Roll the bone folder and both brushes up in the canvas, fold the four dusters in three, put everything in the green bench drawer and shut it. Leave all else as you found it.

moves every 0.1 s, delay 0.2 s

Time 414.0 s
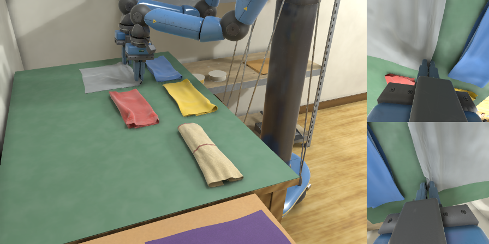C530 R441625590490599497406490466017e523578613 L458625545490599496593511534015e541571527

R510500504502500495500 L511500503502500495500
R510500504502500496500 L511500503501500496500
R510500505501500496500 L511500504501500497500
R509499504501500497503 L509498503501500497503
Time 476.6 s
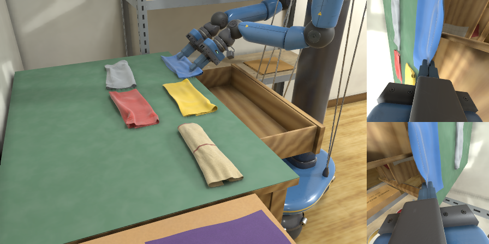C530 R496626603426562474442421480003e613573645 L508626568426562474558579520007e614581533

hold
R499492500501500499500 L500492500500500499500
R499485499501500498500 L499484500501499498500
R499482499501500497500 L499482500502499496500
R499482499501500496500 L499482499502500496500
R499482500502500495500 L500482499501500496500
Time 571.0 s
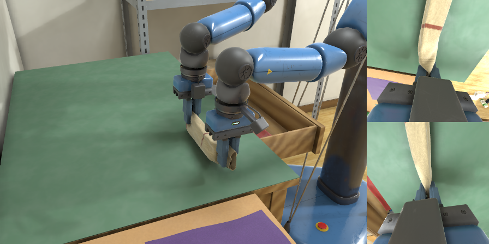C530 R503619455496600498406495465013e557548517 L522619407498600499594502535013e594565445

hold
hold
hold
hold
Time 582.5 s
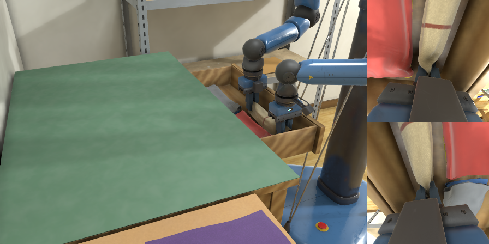C530 R564652535506600502406507467012e620578584 L580654486507600502594493533012e652580465

L500500500
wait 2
L500500500500500500504
hold
R500500500500500500510 L501501500500500501510
L501502500500500501503
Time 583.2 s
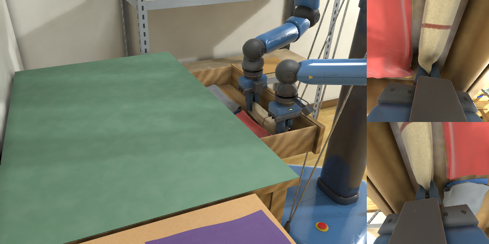C530 R564652535506600502406507467012e620578584 L580654486507600502594492532012e652580465

hold
L500499500
R500500500500500500507 L500499500500500500509
L500499500
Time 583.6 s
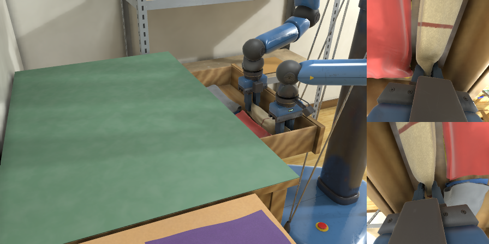C530 R564652535506600502406507467022e620578584 L581655486506600502594493532023e653580465

hold
hold
hold
hold
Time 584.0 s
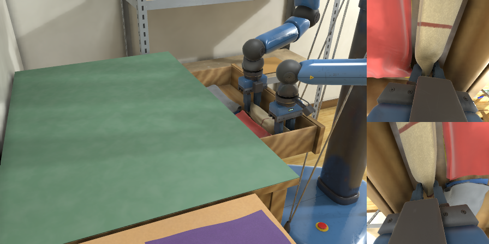C530 R564653535506600502406507467029e620578584 L581654486506600502594493532032e653580465

R501499500500500500508 L500500500500500500507
hold
hold
R500500500 L500499500
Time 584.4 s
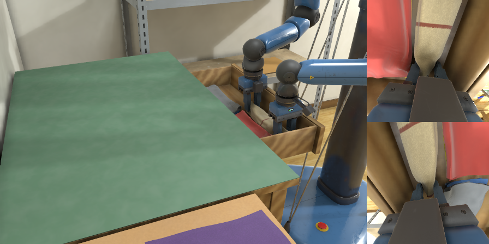C530 R564652535506600502406507467029e620578584 L581654486506600502594493532039e653580465

R500500500500500500507 L500499500500500500508
hold
R500500500500500500508 L500500500500500500508
hold
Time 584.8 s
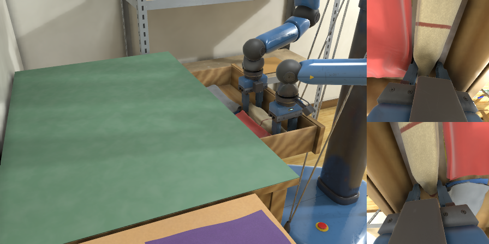C530 R564652535506600502406507467044e620578585 L581654486506600502594493532047e653580465

L500499500
hold
hold
hold
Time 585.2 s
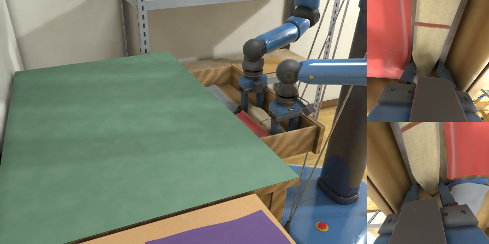C530 R564652535506600502406507467052e620578584 L581654486506600502594493532055e653580465

R499497500 L500497499
R498495499 L499494499
R498493499 L498492499
R498492499500500500505 L497491500500500500505
R497490499 L497489499
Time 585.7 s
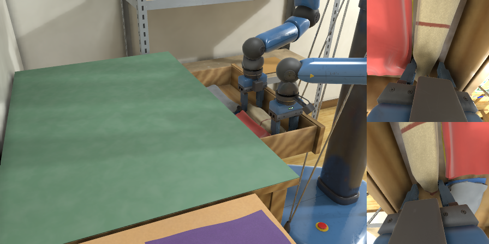C530 R563651534506600502406507467052e619578584 L580653486506600502594493533055e653580465

R497488499500500500508 L497488499500500500508
R497486499 L497486499
R498485499500500500497 L498484499500500500496
R498483499499500501500 L498481500499500501500
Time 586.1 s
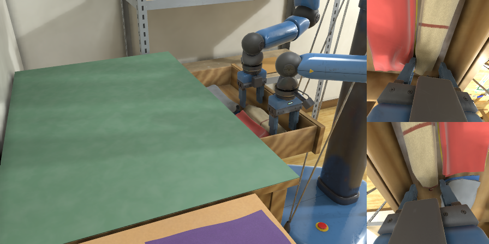C530 R562646534506600502406507467060e619578584 L579647486506600502594493533063e653580465

R499481500499500502493 L499480501499500502492
R500478500499500503500 L499478503499500502500
R501476500499500503490 L499476504499500502496
R501474501499500502500 L499474505499500503500
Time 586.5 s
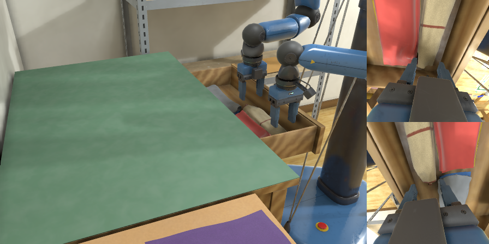C530 R562638534504600501406504467057e620578584 L578639486504600501594496533055e653580465

R501475501499500502500 L499474505499500503500
R501484500 L499484503
L500495501
hold
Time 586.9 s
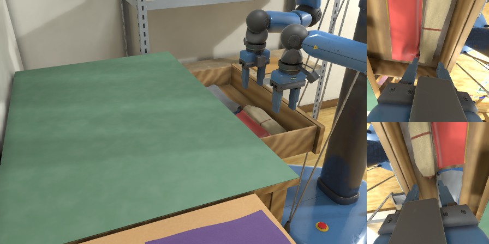C530 R562629534501600500405500467050e622577586 L578629488500600500595500533051e654580464

hold
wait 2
R512500504500500500493 L500498499500500501503
R523500508500500501487 L500496497499500503507
R528501509 L502494494499500504500
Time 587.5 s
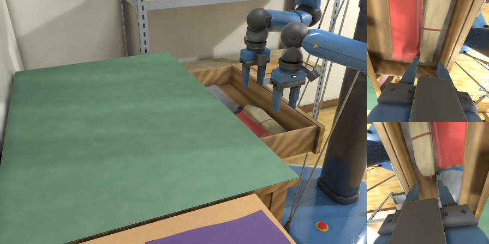C530 R562627534500600500405500467050e622577586 L578628488500600500595500533051e653580464

R528501509500500500480 L503493492499500503506
R527501509 L503491489498499503500
R527502509500500500496 L503490487498500504512
R528504509 L505487482498500506500
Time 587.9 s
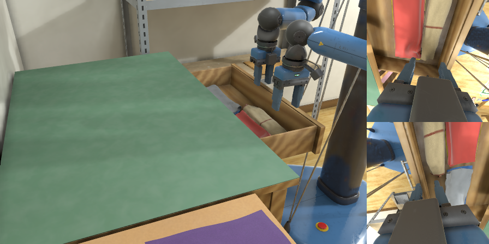C530 R573628537499600500406499467030e627573597 L579625485496600499594504533063e657579464

R528505510 L505483478497500507510
R522509508 L506484478497500507500
R513513504 L505487482497500507510
R507522502 L504491486498500506500
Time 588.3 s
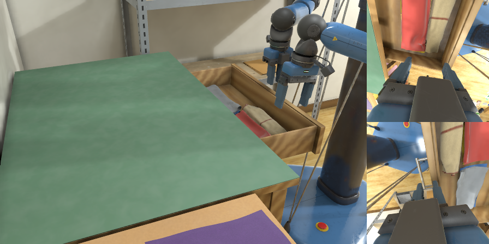C530 R585629541499600500406499467026e627568610 L580619478487599496594513533085e664577463

R503527501500500499497 L503493490498500505500
R501519500 L502496494
R500506500500500500500
L500500500500500501500
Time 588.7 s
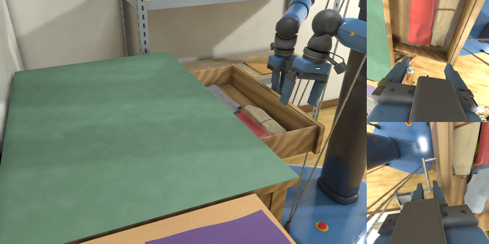C530 R589638543500600500406500467026e624567613 L582615471478597493592523532094e672575463

hold
hold
hold
R500507500
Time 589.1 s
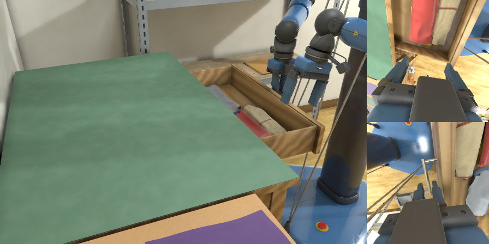C530 R589640543500600500406500467023e624567613 L582615471477597492592524532094e673574463

R500515500
R501518500
R501518499
R501518499
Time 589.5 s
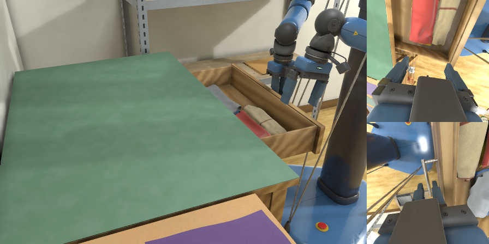C530 R589643543500600500406500467023e624567613 L582615471477597492592525532094e673574463

R500516500
R500509500
hold
hold
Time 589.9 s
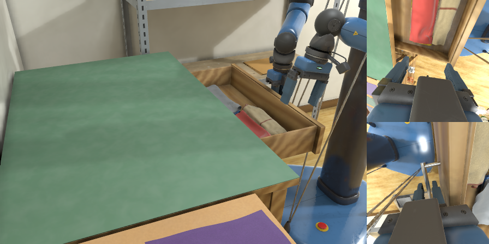C530 R590651542500600500406500467023e623568611 L582615471477597492592524532094e673574463

hold
R500500500500500500477
hold
hold
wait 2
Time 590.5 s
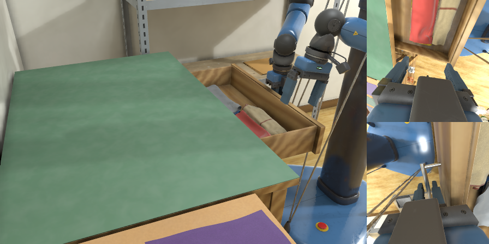C530 R590652542500600500406500467015e622569611 L582615471477597492592524532094e673574463

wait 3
R500500500
R498500500
R495500499
R492500498
R487500496499501502500
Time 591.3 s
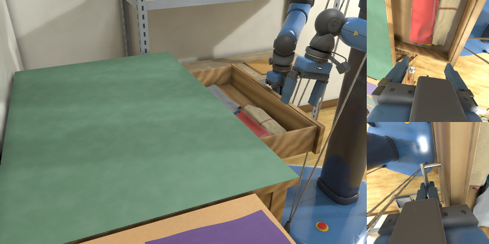C530 R589652542500600500406500467010e623569611 L582615471477597492592525532094e673574463

R483500494499501504500
R480500493499501505500
R479500493498501505500
R478500492498501506500
